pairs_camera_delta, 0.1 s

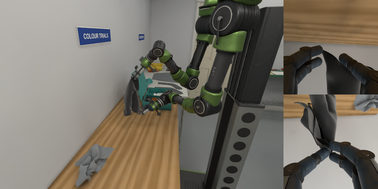R -48 -117 964, -65 74 16, 3 23 -97, 0, tips 0 -11 144, 12 5 146, -12 4 148. L -5 127 1085, -78 40 47, -34 36 -87, 28, tips 0 23 145, 12 -22 147, -12 -22 147. Base. Camera 1494, 0 -92 -38

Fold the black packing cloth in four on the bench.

R: position x=+0 y=+0 z=+0 thumb thumb_x=+0 thumb_y=+19 thumb_z=-9 index index_x=+0 index_y=-14 index_z=-7 middle middle_x=+0 middle_y=-19 middle_z=-10 | L: position x=-2 y=+2 z=-8 grip=-1 thumb thumb_x=+0 thumb_y=+0 thumb_z=+0 index index_x=+0 index_y=+0 index_z=+0 middle middle_x=+0 middle_y=+0 middle_z=+0 | base forward=+0 left=+0 turn_left=+0.0
